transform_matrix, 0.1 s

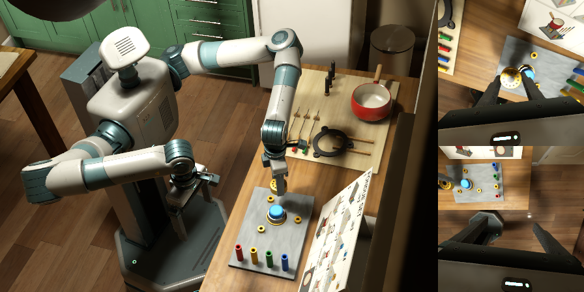R 502 -345 339, 0 0 -100, 0 -100 0, 128. L 583 -2 118, -1 1 -100, 62 -79 -1, 57. Base. Camera 1125 -1001 1588, -41 54 -74, 87 48 -13
right matrix: 1.000 0.001 -0.002 0.502 0.001 -1.000 0.000 -0.345 -0.002 0.000 -1.000 0.339; gripper: 0.128
left matrix: 0.788 0.615 -0.006 0.583 0.615 -0.788 0.005 -0.002 -0.001 -0.008 -1.000 0.118; gripper: 0.057
base: 0.000 0.000 0.000

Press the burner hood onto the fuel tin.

right matrix: 1.000 0.001 -0.002 0.502 0.001 -1.000 0.001 -0.345 -0.002 -0.001 -1.000 0.339
left matrix: 0.789 0.615 0.001 0.596 0.615 -0.789 -0.001 -0.055 0.001 0.001 -1.000 0.108; gripper: 0.047
base: 0.000 0.000 -0.001
